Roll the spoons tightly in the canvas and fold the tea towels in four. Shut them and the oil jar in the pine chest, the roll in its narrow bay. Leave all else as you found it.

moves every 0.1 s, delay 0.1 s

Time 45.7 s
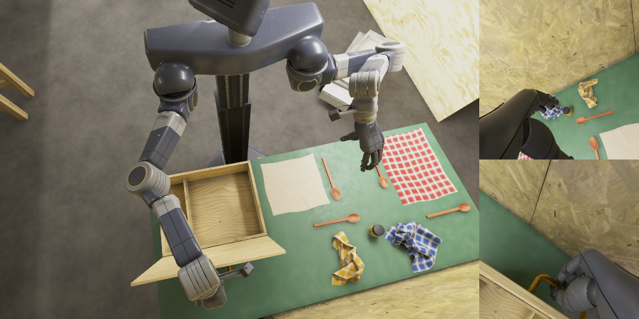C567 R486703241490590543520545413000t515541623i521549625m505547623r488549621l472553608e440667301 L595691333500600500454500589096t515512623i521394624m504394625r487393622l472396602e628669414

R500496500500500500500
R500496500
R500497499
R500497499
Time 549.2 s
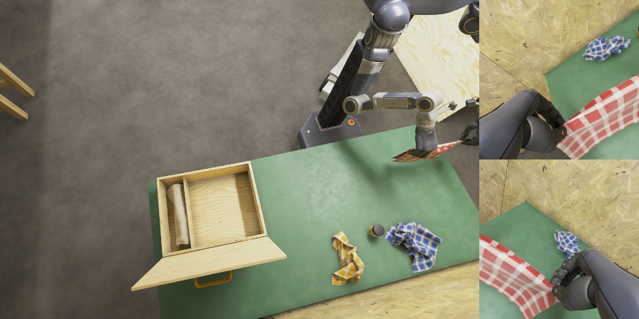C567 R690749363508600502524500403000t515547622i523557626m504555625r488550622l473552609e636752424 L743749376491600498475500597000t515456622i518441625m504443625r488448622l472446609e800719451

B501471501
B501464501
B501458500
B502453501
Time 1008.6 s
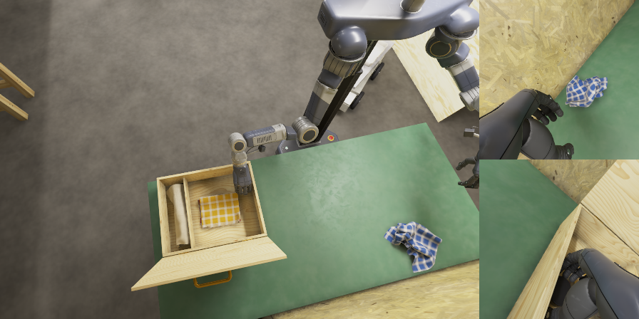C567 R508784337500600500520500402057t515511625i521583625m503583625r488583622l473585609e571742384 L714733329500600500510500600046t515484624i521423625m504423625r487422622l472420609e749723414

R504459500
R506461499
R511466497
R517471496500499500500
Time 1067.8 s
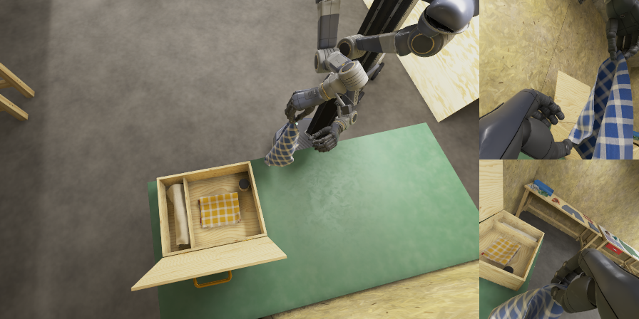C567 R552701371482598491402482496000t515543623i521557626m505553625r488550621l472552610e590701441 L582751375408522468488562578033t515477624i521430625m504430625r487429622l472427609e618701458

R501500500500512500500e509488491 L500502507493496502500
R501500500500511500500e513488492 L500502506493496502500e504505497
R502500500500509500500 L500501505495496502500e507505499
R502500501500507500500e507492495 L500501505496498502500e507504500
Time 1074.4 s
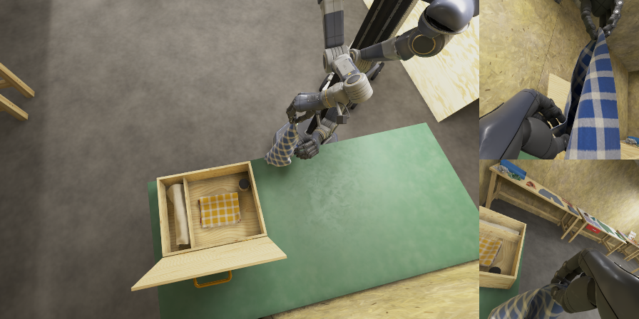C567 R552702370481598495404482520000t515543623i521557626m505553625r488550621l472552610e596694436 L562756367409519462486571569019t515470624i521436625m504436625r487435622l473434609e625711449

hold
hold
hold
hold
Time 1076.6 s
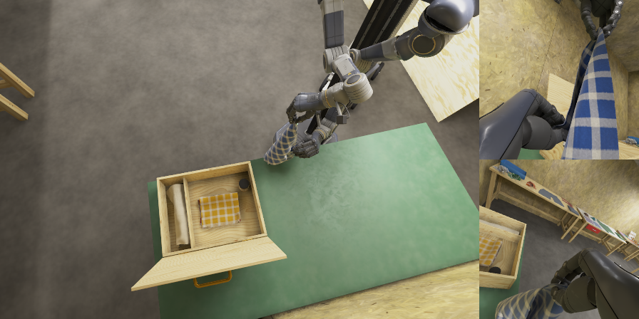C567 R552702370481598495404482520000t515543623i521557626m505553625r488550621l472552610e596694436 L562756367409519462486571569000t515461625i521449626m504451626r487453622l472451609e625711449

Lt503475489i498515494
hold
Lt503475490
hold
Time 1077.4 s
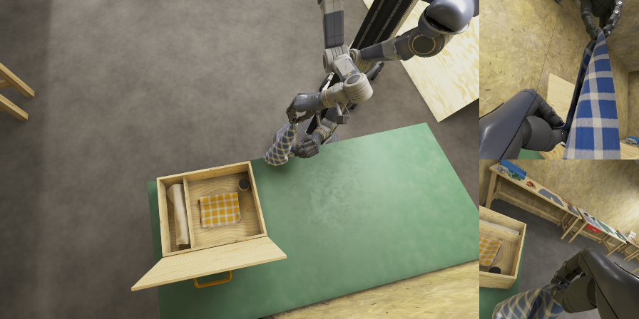C567 R552702370481598495404482520000t515543623i521557626m505553625r488550621l472552610e596694436 L562756367409519462486571569000t513460625i517449625m504452625r487453622l472451609e625711449

hold
hold
hold
hold
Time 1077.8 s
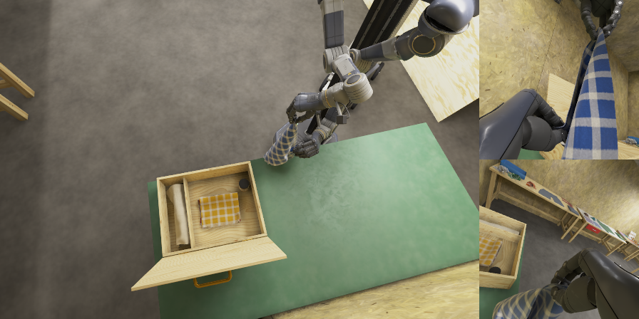C567 R552702370481598495404482520000t515543623i521557626m505553625r488550621l472552610e596694436 L562756367409519462486571569000t513460625i517449625m504452625r487453622l472451609e625711449

hold
hold
hold
hold
R499500502500498500500 L501496496500501498500
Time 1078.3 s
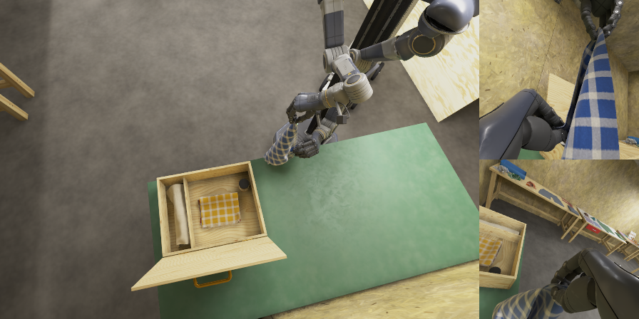C567 R552702370481598495404482520000t515543623i521557626m505553625r488550621l472552610e596694436 L562756367409519462486571569000t513460625i517449625m504452625r487453622l472451609e625711449

R498500503500495500500 L502493491500503495500
R497501505499492500500 L503490485500504492500
R496501506499490500500 L503487481500505490500
R496501506500489499500 L503486479500505488500
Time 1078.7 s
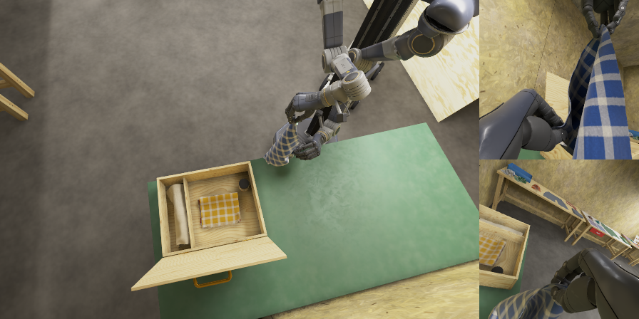C567 R551702371482598493402482511000t515543623i521557626m505553625r488550621l472552610e595698439 L563753362410527467496572569000t513460625i517449625m504452625r487453622l472451609e628712450

R496501505500489499500 L504486479500505488500
R495502505500489500500 L503486480500506489500
R495502505500489500500 L502485480501506489500
R496502505500489499500 L502485481501505488500
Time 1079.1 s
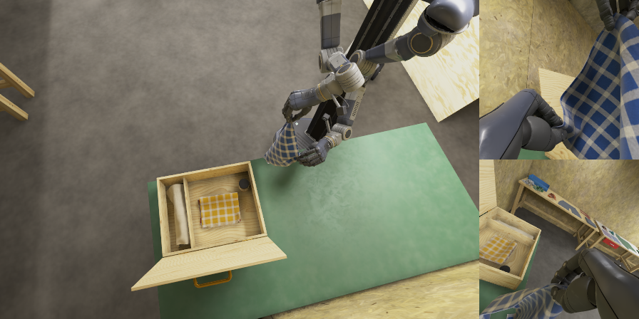C567 R549703373484598490402483495000t515543623i521557626m505553625r488550621l472552610e593703443 L564748353413543475515571569000t513460625i517449625m504452625r487453622l472451609e636716447

R496501505499490499500 L501485483500505489500
R497500503499494500500 L500490490499503494500
hold
hold
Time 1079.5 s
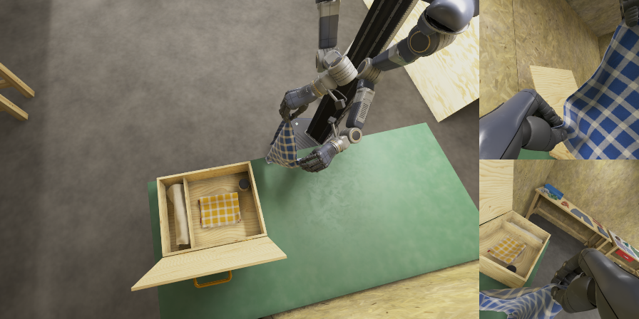C567 R547704374486598488403484483000t515543623i521557626m505553625r488550621l472552610e592706446 L565744347418553480527568568000t513460625i517449626m504452625r487453622l472451609e642719443

R500499502500500500500
hold
hold
hold
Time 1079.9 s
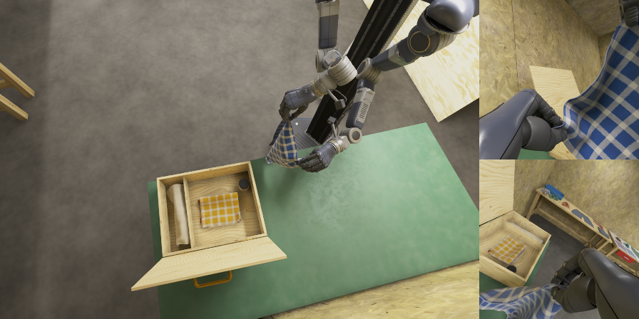C567 R547704374486598488403484483000t515543623i521557626m505553625r488550621l472552610e592706446 L565744347418553479527568568000t513460625i517449626m504452625r487453622l472451609e642719443

L501500501
hold
hold
L501499502500500499500
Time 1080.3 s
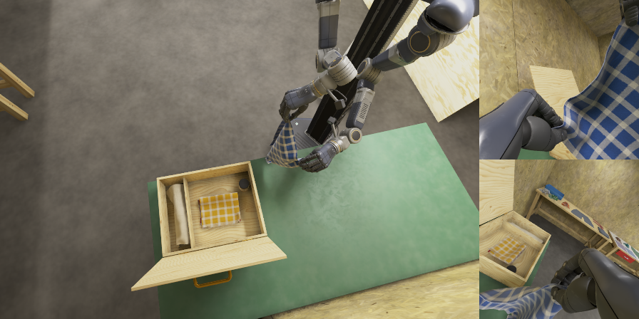C567 R547704374486598488403484483000t515543623i521557626m505553625r488550621l472552610e592706446 L565744347418553480527568568000t513460625i517449626m504452625r487453622l472451609e642719443

hold
hold
hold
hold
hold
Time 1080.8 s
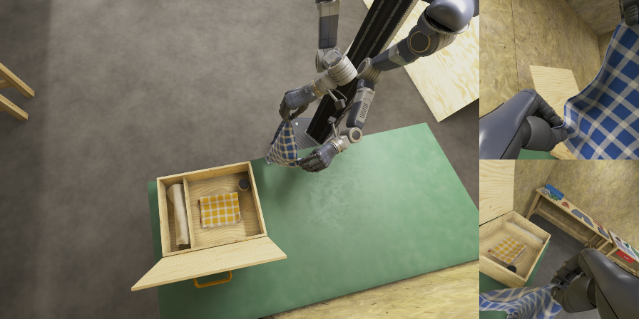C567 R547704374486598488403484483000t515543623i521557626m505553625r488550621l472552610e592706446 L565744347418554480527568568000t513460625i517449626m504452625r487453622l472451609e642719443

hold
hold
hold
hold
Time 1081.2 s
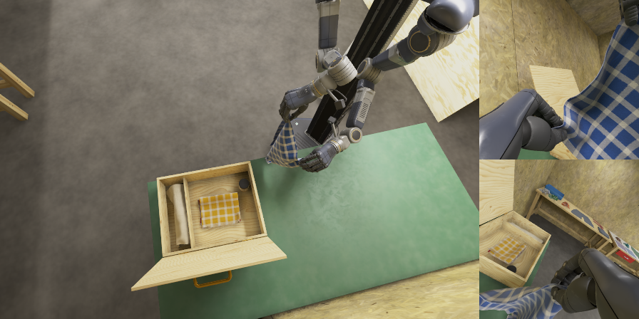C567 R547704374486598488403484483000t515543623i521557626m505553625r488550621l472552610e592706446 L565744347418554480527568568000t513460625i517449626m504452625r487453622l472451609e642719443

R500500502500498500500 L499496498500501498500
R498501502500495500500 L498492494500503495500
R496501503500493500500 L497487490500505491500
R496502503500491499500 L496483486501505489500
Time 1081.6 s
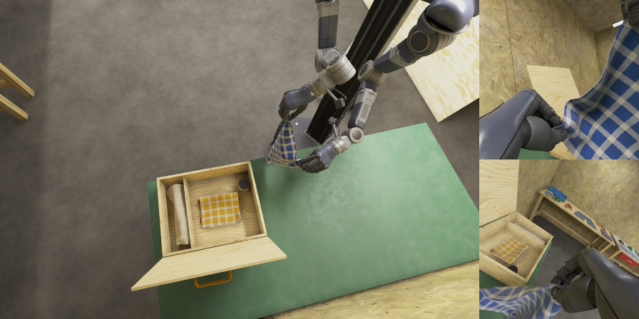C567 R547704374486598488404484478000t515543623i521556626m505553625r488550621l472552610e592706446 L564742345421558482533566567000t513460625i517449626m504452625r487453622l472451609e645720440

R495502503500490499500 L495481485500505488500
R495502503500490500500 L495481485500506488500
R495501503499490500500 L495482485501506488500
R495502503500490500500 L496482485501505488500
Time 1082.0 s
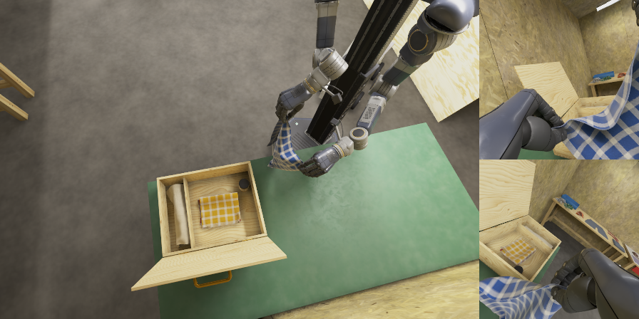C567 R545705374489598486408485464000t515543623i521556626m505553625r488550621l472552610e590709449 L562735338431572489550558564000t513460625i517449626m504451626r487453622l472451609e655724424

R495502503500491500500 L495483486500505488500
R495502504500491499500 L494482487500506488500
R495502504500491499500 L493481487501506488500
R494502503499492500500 L491480488501505488500
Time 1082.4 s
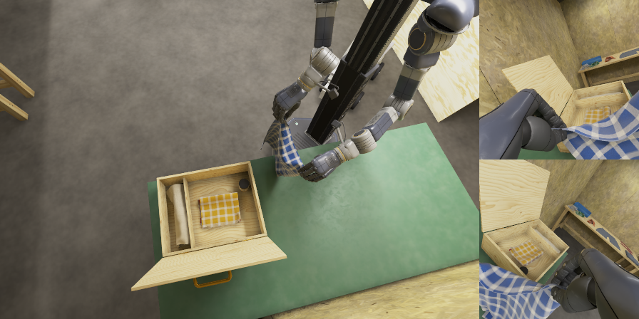C567 R543706375492599485414486452000t515543623i521556625m505553625r488550621l472552610e588711452 L560728331445583495566547559000t512460625i517449626m504451626r487453622l472451609e662722400

R494502502499494500500 L490480489500505488500
R494502502500495499500 L490480490500506488500
R494502502500494499500 L489479490500506488500
R495502502500494500500 L489479490500506488500
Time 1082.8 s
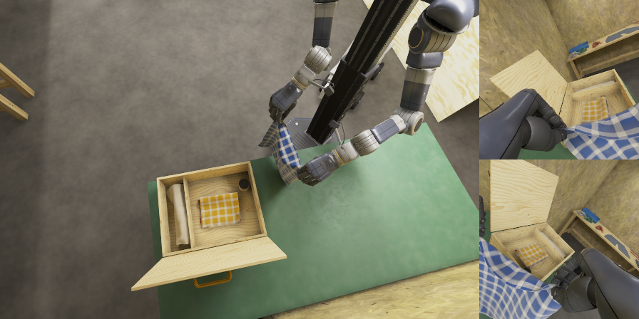C567 R540707375494599484419486444000t515543623i521556625m505554625r488550621l472552610e586712453 L557720326461592500578533553000t512460625i517449626m504451626r487453622l472451609e661713378

R495503502500495500500 L489479490500506488500
R494503502499495500500 L489480491500506488500
R495502502499495500500 L491483493500505490500
R497501502500497500500 L494488496500503493500
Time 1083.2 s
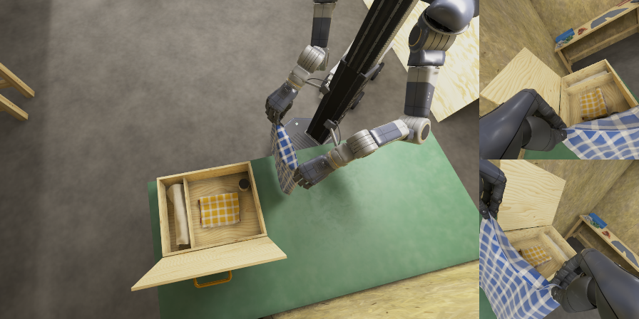C567 R538709375496598483424486437000t515543623i521556625m505554625r488550621l472552610e584713455 L552712321478598503587518546000t512460625i517449626m504451626r487453622l472451609e653699361

L497493499m501508496
hold
R501499502
R501499502500499500500
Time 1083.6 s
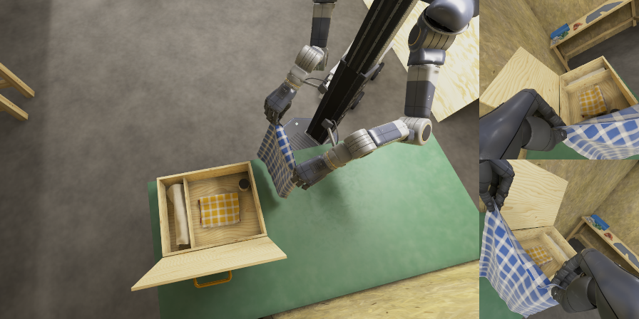C567 R537709375496599483425486436000t515543623i521556625m505554625r488550621l472552610e584713455 L551710320483598503588514545000t512460625i517449626m504451626r487453622l472451609e650694356

hold
hold
hold
hold
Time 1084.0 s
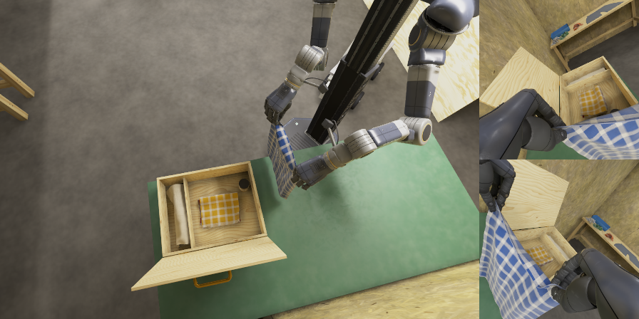C567 R537709375496599483425486435000t515543623i521556625m505554625r488550621l472552610e584713455 L551710320483598503588514545000t512460625i517449626m504451626r487453622l472451609e650694357

R500499502
R499499503
hold
R500500502
